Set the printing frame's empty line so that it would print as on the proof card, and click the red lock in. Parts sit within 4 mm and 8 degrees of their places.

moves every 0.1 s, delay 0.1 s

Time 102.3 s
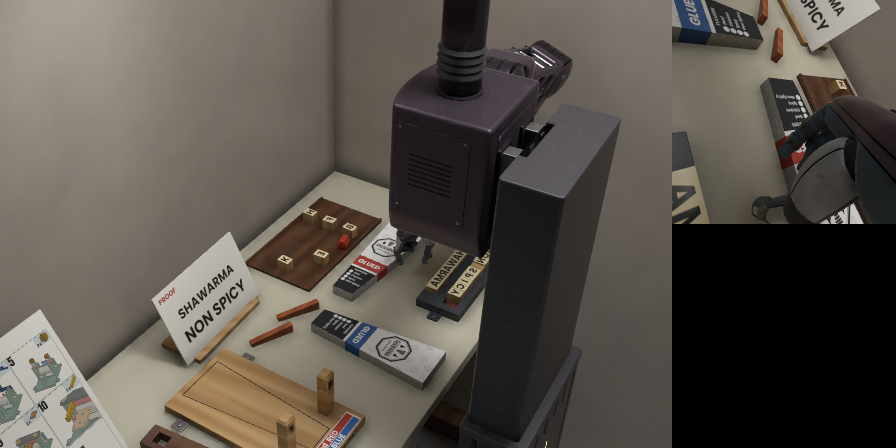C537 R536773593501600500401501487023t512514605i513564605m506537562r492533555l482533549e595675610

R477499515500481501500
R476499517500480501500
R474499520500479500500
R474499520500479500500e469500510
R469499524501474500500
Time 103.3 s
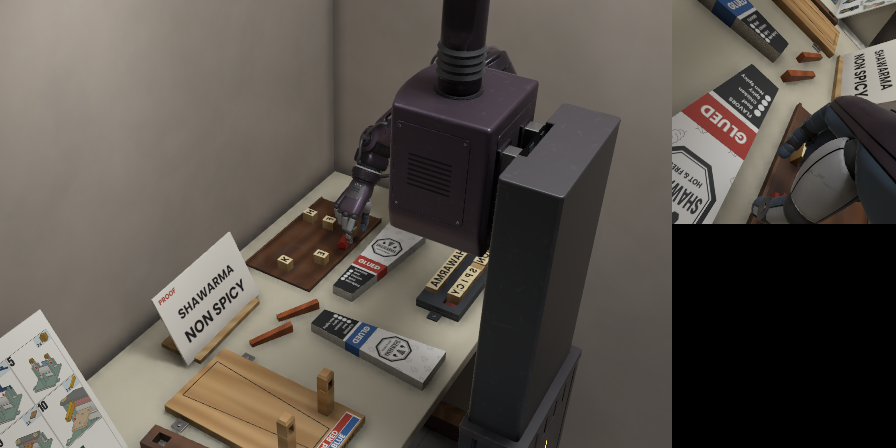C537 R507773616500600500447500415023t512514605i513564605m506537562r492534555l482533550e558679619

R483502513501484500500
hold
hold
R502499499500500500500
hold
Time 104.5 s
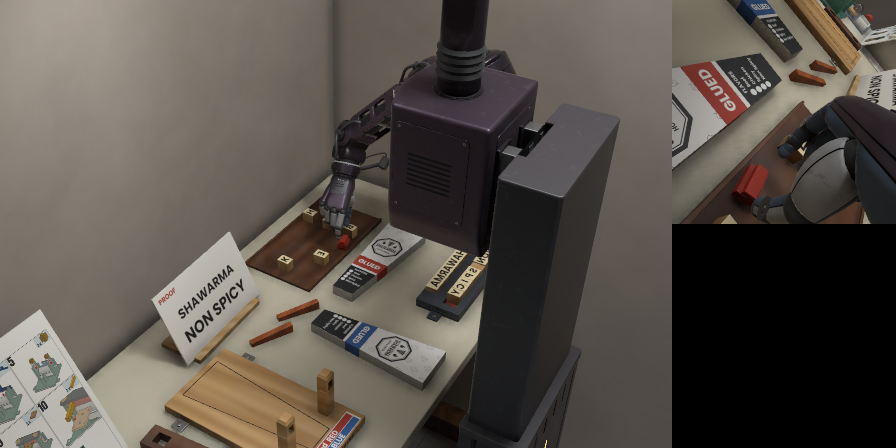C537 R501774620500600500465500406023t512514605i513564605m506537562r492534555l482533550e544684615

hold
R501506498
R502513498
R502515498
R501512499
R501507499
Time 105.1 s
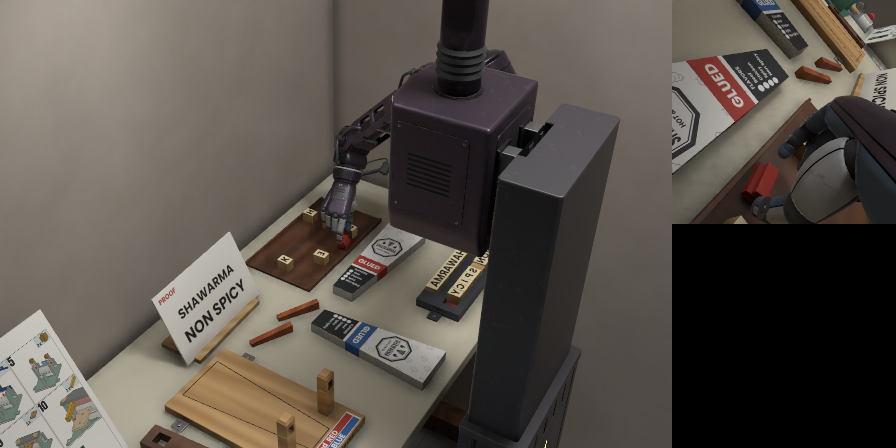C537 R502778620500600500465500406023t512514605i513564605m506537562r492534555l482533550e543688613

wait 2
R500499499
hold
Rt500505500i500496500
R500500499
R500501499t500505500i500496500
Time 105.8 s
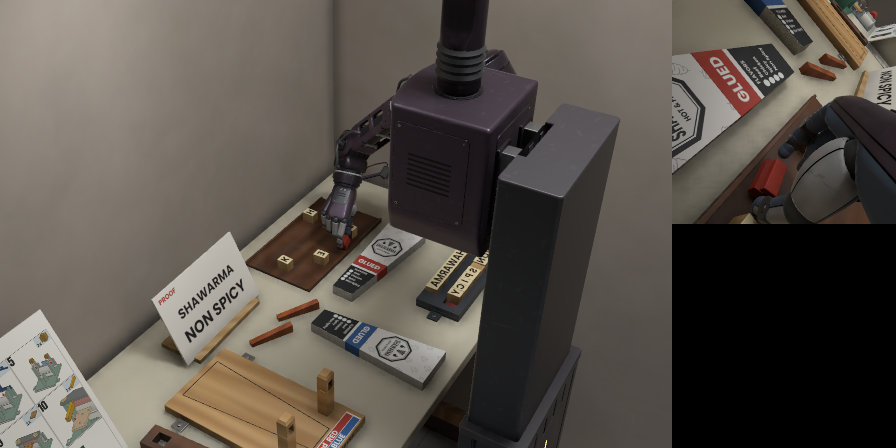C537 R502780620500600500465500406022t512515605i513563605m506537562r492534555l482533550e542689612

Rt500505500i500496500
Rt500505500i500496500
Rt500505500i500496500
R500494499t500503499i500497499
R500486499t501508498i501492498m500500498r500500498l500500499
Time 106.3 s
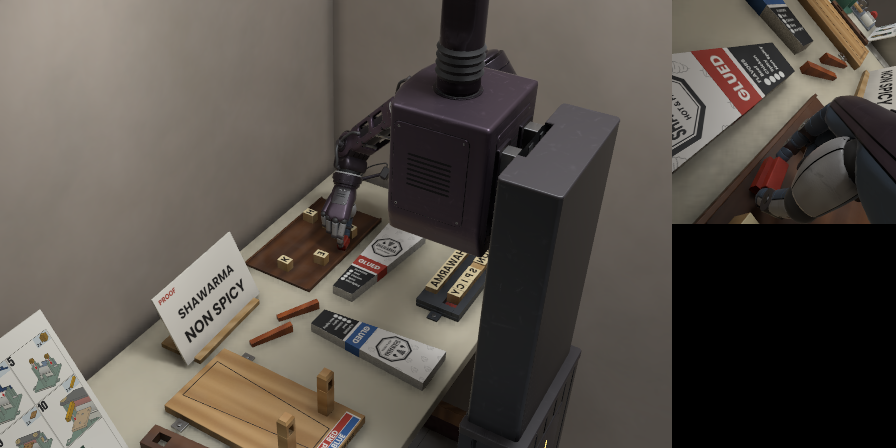C537 R502780620500600500465500406014t513521605i513559606m506537562r492534555l482533550e541690612

R503478497500504500500t501513496i501487496m500500497l501500498
R508474492500510500500r500500497
R517477484500519500500t501513497i502487497m500500497l501501498
R526487474500526500500m500500497r500500498l501500498
R533495467499531500500r500500498l500500498
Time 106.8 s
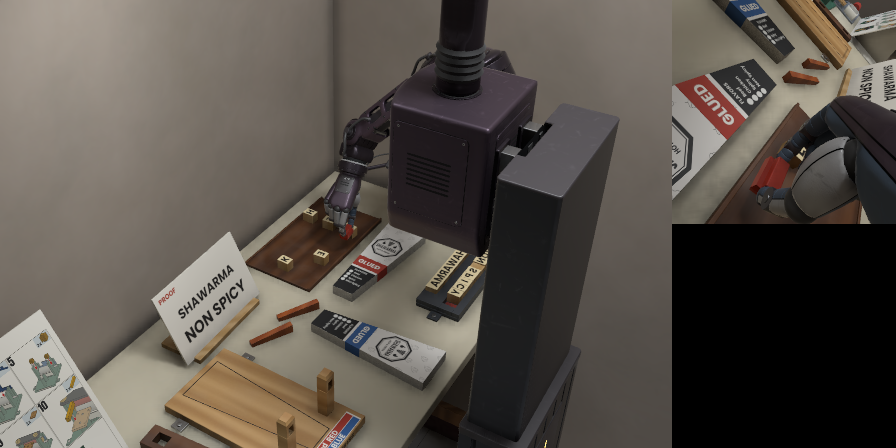C537 R505771618500600501453501412013t513522604i512558605m506537559r492534553l483533548e553679618

R535498464499532501500m500500497r500500498l500500498
R534499465500532501500
R534500465500532500500t501513496m500500498r500500498l500500498
R533500466499532500500m500500498r500500498
R534500467500532500500
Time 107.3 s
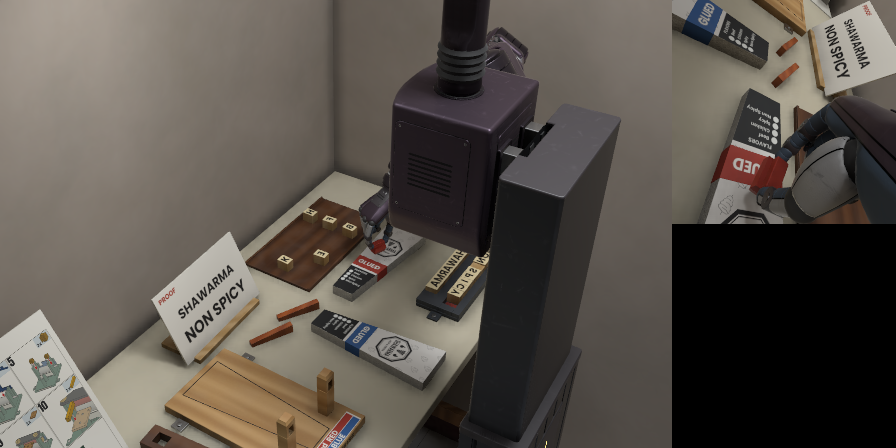C537 R522770602500600500414500449013t513522605i513558605m506537555r492534550l482533545e577671619

R534499467500532500500
R533499467501532500500m500501499r499501499l500501499
R533499466500532500500
R533500467500532500500
R533500467500532500500
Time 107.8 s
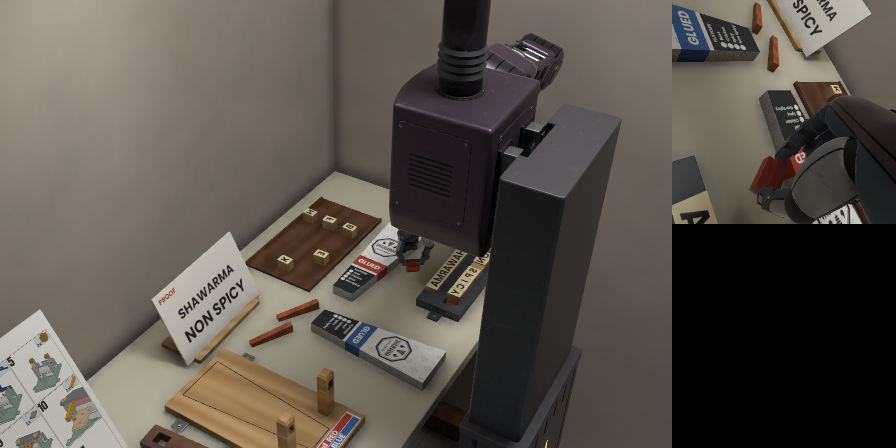C537 R539770586501600500400501502013t513522604i513558605m506538553r491534548l482534544e592672613

R534500468500532500500r500501499l500501499
R530503471500528500500
R522508478501521500500
R513510487501513500500e499519491
R505506494
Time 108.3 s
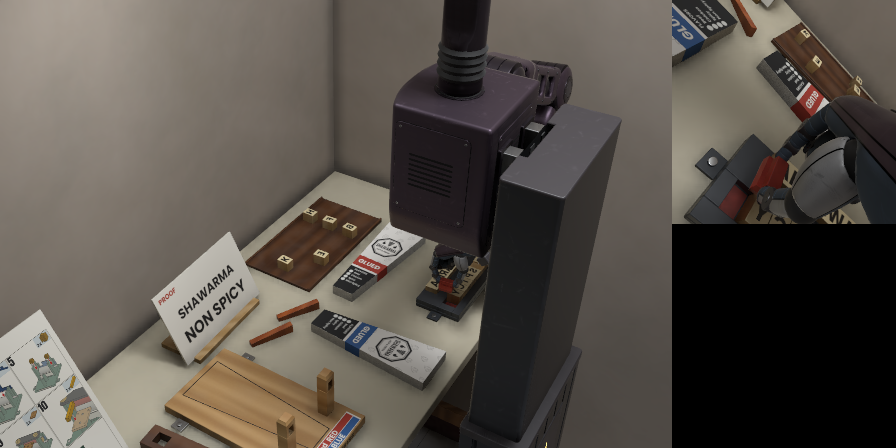C537 R554771571500600499413500549013t513522604i513558605m506538553r491535547l482535543e596683606

hold
hold
hold
hold
R498500500
R498501501
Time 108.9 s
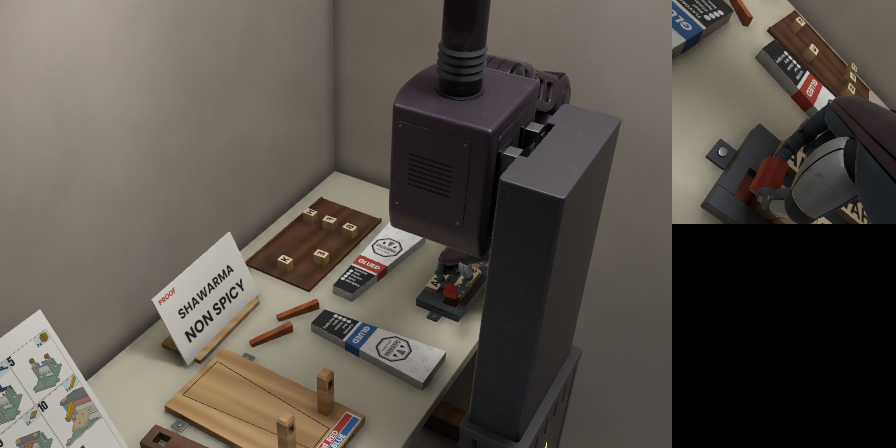C537 R556773570500600500415500553013t513522604i513558605m506538553r491535547l482535543e595685605

hold
hold
hold
R499505498501501499500
R500510498502502498500
R500512498502502498500
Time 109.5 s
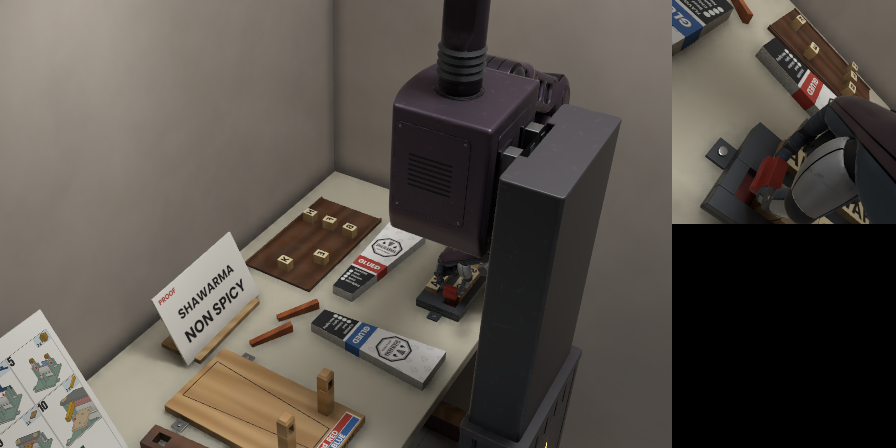C537 R555774570500600501416500554013t513522604i513558605m506538553r491535547l482535543e595686605

R499511499
R499509499
R499507500
R499505500
R499504500t502512497r500501500
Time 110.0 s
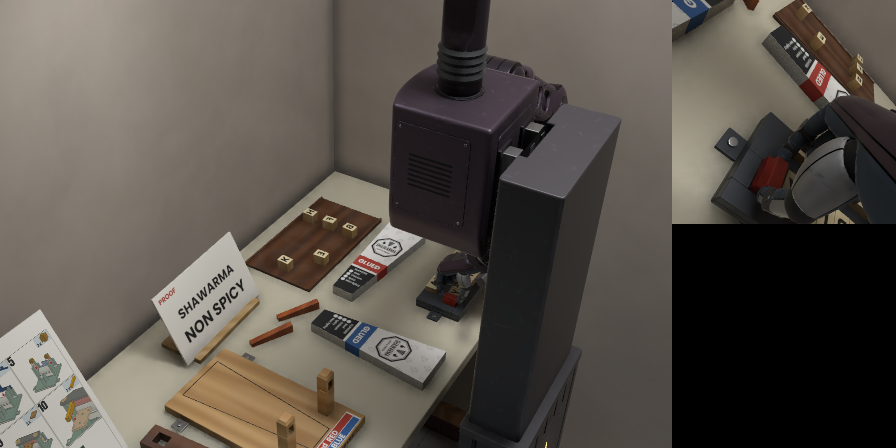C537 R556779570502600502417500555013t513522604i513558605m506538553r491535547l482535543e594690603

hold
hold
hold
Rt501506499i500493499
R499499499t499500500i500499500
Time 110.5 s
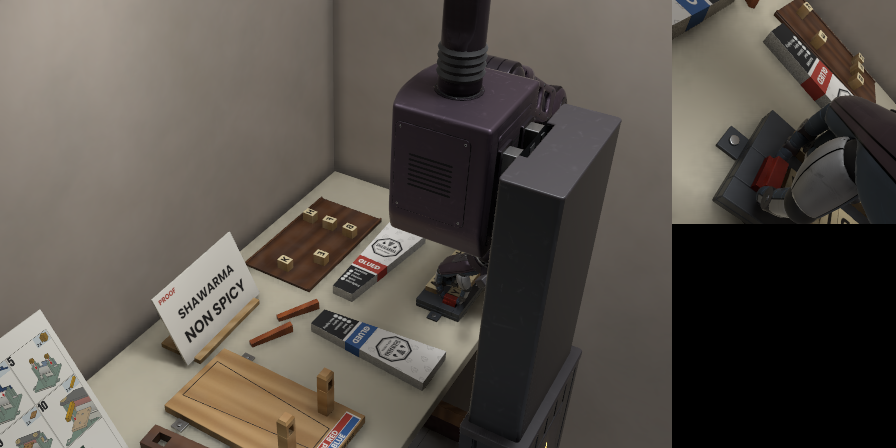C537 R556780570502600502417500555013t513522604i513558605m506538553r492536547l482535543e594690603

Rt500498500i500502500
R499498500t500496500i501504500
R498493501499499501500
R498488501498498501500t500497500
R499491501499498501500t500498500i499501500m500499504r500498502l500499503
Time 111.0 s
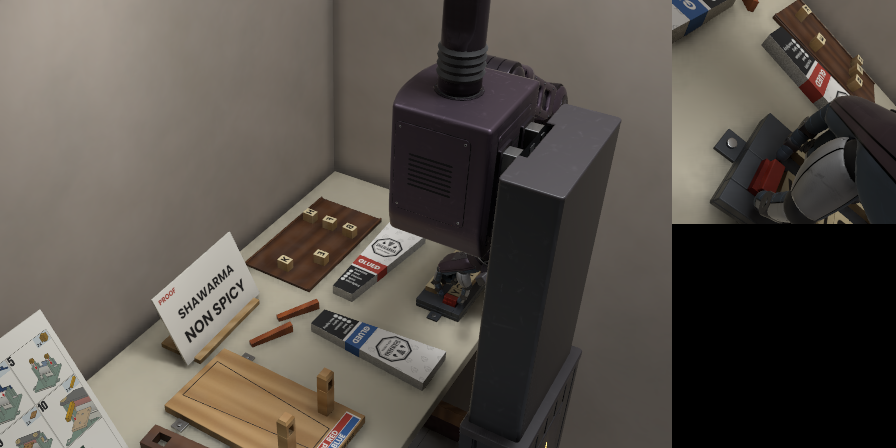C537 R555778570501600501416500555019t513518604i514562605m506538553r492536547l482535543e594690603

R499496500m500499506r500499503
Rt500499500m500499506r500498506l501498505
Rm500500505l500499502
Rm500500504r500500502
Rt500505500i500495500r500500503l500500503
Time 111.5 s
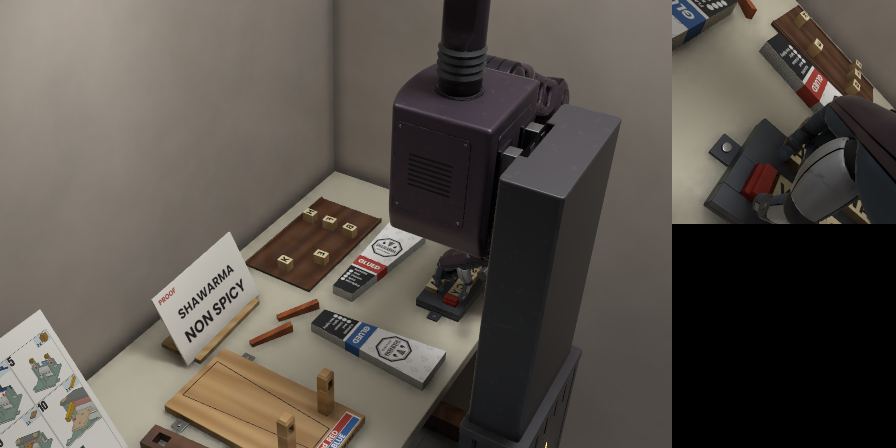C537 R555776570500600501415500553020t513517604i513562605m506537560r492534553l482533547e595687604

hold
Rt500505500i500494500
Rt500504500i500494500
Rt500504500i500494500
Rt500504500i500494500
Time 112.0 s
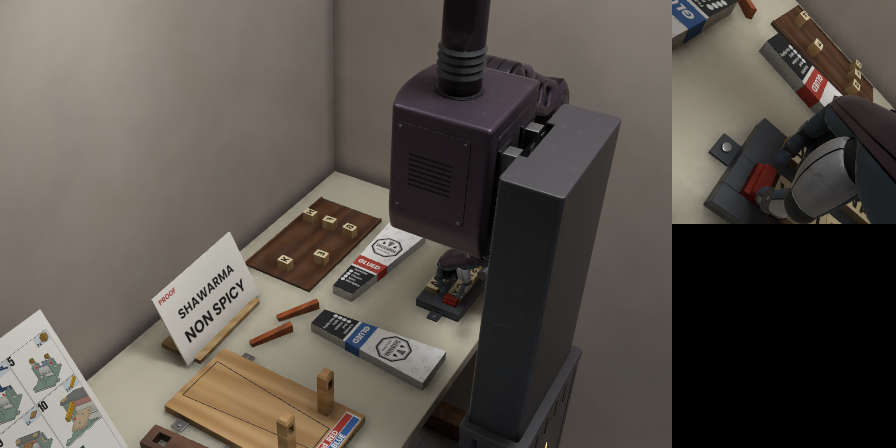C537 R555776570500600501415500553011t513522604i513555606m506537562r492534555l482533550e595687604

Rt500504500i501494500
Rt500504500i501495500
Rt500504500
Rt500504500
Rt500502499i500497499
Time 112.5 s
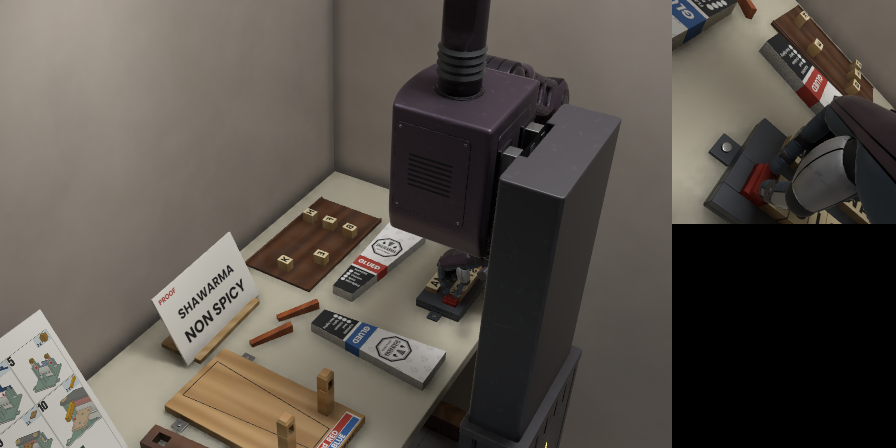C537 R555776570500600501415500553002t513528605i514548606m506537562r492534555l482533550e595687604

Rt500506498i501493497m500500499r500500499l501500499
R499501500499500500500t500502499i500498499m499500500r500499500l501500500
R499503500t500506498i501495498m500500499r500500499l500500499
R499505500t500509497i501492497m500500497r500500497l500500498
R499506499t501511496i502490496
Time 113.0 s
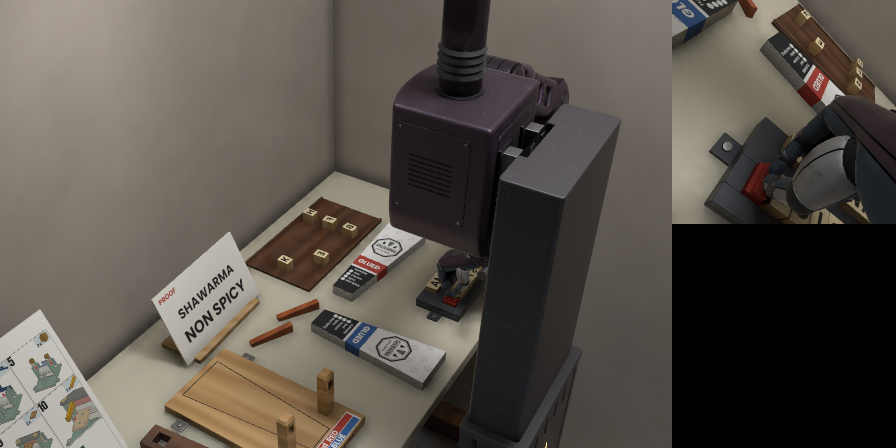C537 R555777570500600500415500553000t513533603i514543604m505537562r492534555l482533549e595687604

R500506499t501506498i501495498m500500497l501500498
R500508500t501508497i501492497m500500497r500500498l501501498
R500510500r500500498
R500512500m500500497r500500498l500500498
R500513500r500500498l500500498
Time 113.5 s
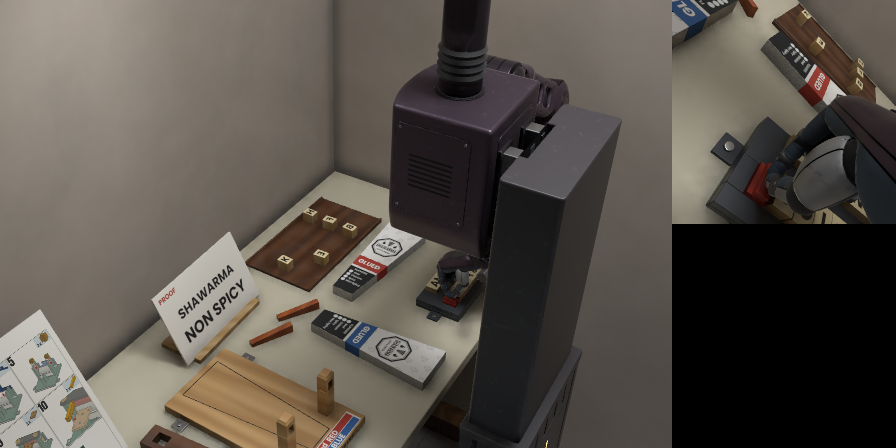C537 R555778570500600500415500553000t512534602i514541603m506537557r492534551l483534546e594688604

hold
Rm500500498r500501498l500500498
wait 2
R500507499t501506499i501497499l500501500
R500501499t500492502i499512502m500500502r500500502l500500502
R500498499t500475503i498528503m500500506r500499505l500501504
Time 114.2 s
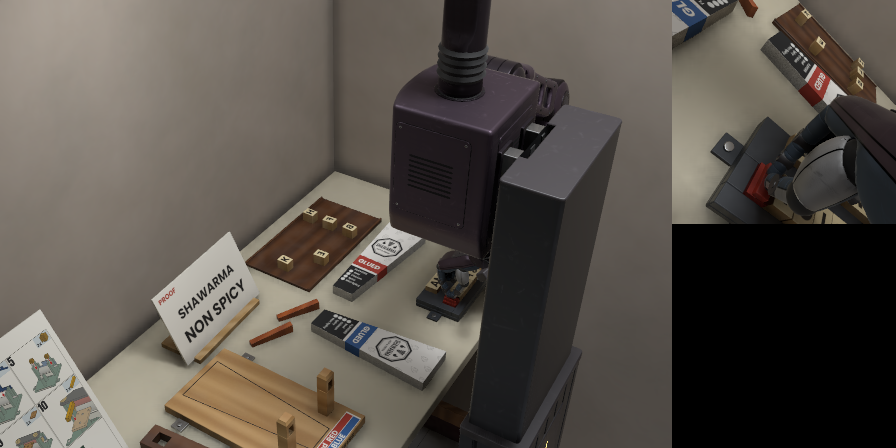C537 R555778570500600499415500553000t513534603i515541604m506537554r492535548l482534543e595688604

R500494500t500470502i498533502m500500505l500499505
R501481501500498499500t500470500i498532500l500499503
R503469504498496496500t500486499i500514499m500500504r500500502l500500502
R510463513496493492500t500495499i500504499r500500502l500500501
R518465523494490488500t500501500l500500501
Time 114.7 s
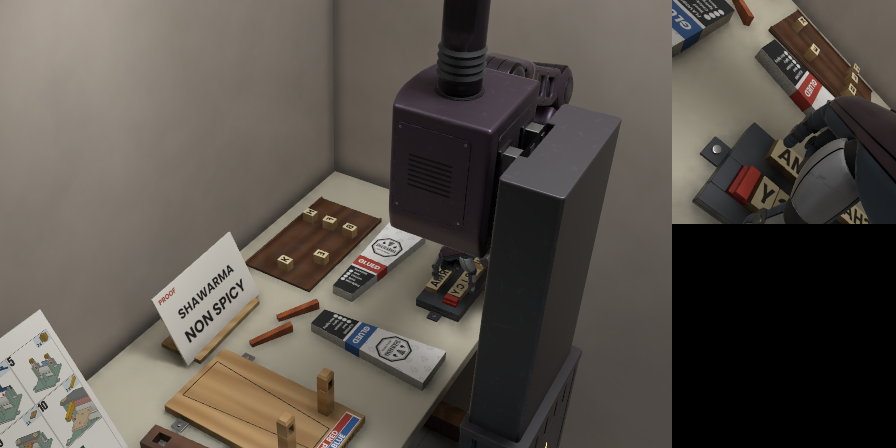C537 R557769572504600498414504550043t513502605i512578605m506537561r492534554l482534548e596682606

R524469530493487486500i500498500r500500502l501499502
R527473533493487485500i500499500
R528474534494487484500
R528475533495488484500
R523479528496489487500
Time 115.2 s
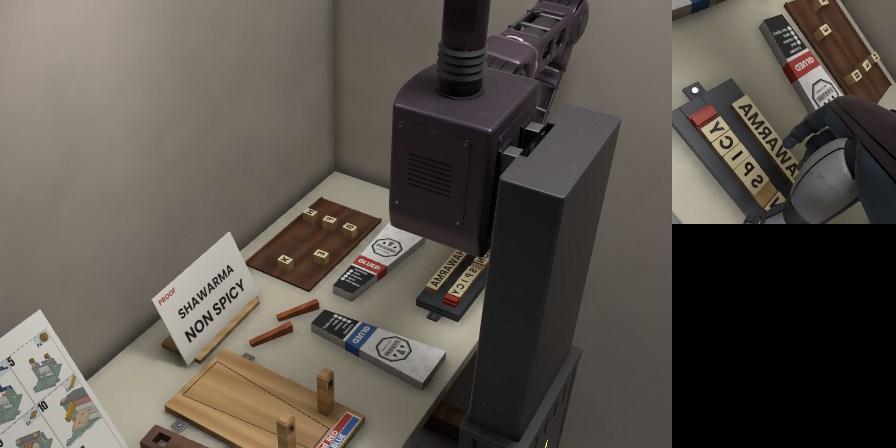C537 R570754587530595491410531529041t513503605i513575605m506537562r492533556l483533550e599650612

R518483522497491490500
R510491512498495494500
R503496504
hold
R499500499
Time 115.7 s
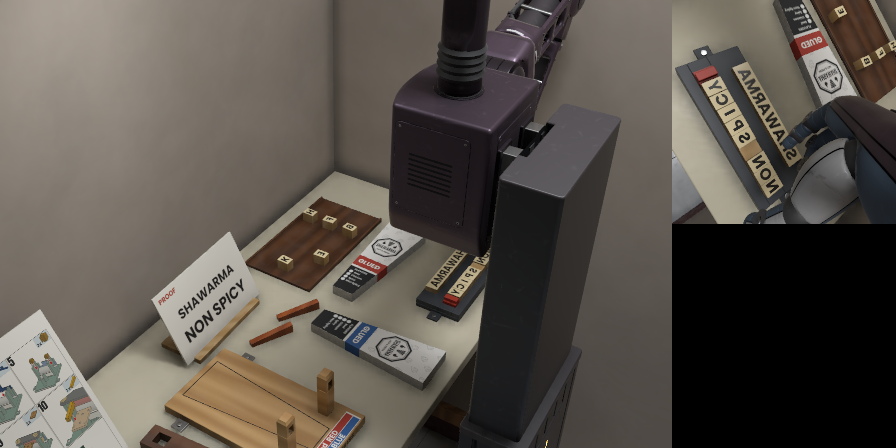C537 R577748595542590491412543519041t513503605i513575605m506537562r492534556l483533550e597636611

hold
hold
hold
hold
hold
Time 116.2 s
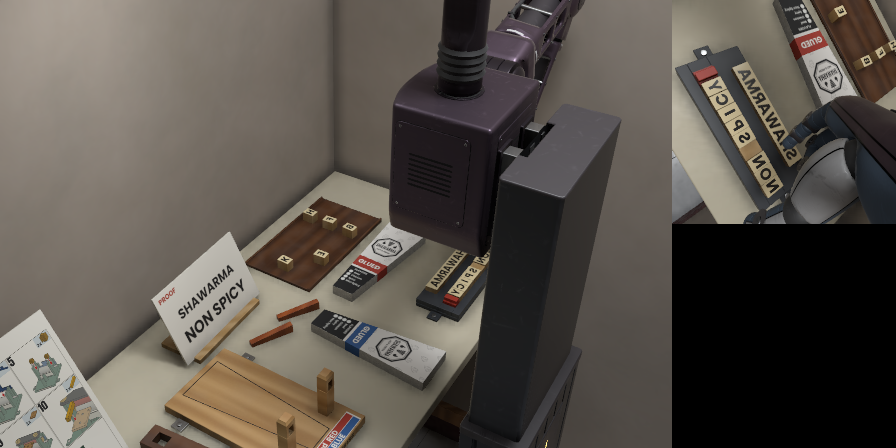C537 R577748595542590491412543519041t513503605i513575605m506537562r492534556l483533550e597636611

hold
hold
hold
hold
hold
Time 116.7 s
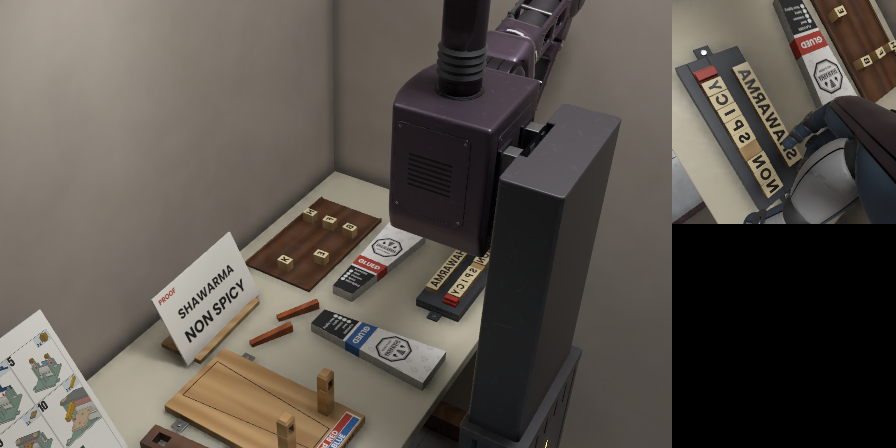C537 R577748595542590491412543519041t513503605i513575605m506537562r492534556l483533550e597636611

done
